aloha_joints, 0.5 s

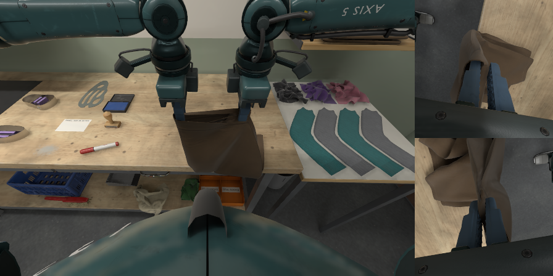R joints 117 29 -106 108 -73 80 163, 423 -85 912, 9 0 -100, -100 -2 -9, 7. L joints 109 27 -96 106 102 -88 -13, 422 65 915, 9 1 -100, 100 -1 9, 10. Torso joints 505. Base. Head 0 49. Camera 107 0 1184, 66 0 -75, 0 -100 0
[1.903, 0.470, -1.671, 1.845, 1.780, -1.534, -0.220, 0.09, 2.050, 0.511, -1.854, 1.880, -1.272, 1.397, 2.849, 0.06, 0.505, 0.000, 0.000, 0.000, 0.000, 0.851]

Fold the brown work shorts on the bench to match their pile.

[1.995, 0.444, -1.638, 1.773, 1.820, -1.602, -0.261, 0.05, 2.130, 0.512, -1.818, 1.821, -1.227, 1.441, 2.805, 0.05, 0.504, 0.000, 0.000, 0.000, 0.002, 0.851]
